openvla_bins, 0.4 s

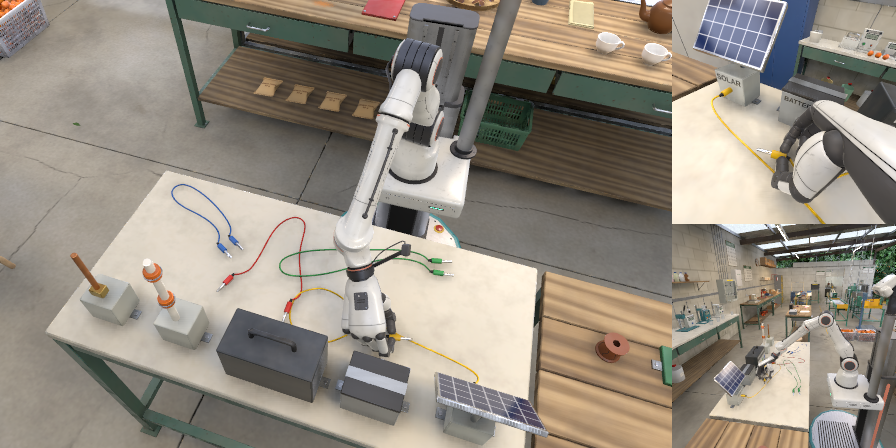R 137 286 1185, 40 62 67, -18 78 -60, 0, tips 24 47 155, 27 76 158, 9 62 94, -14 58 84, -30 57 76. Base. Camera 1985, 3 -61 -79

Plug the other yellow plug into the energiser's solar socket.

110 102 120 126 176 137 0 128 129 128 128 128 128 128 129 125 127 129 126 127 129 126 128 128 128
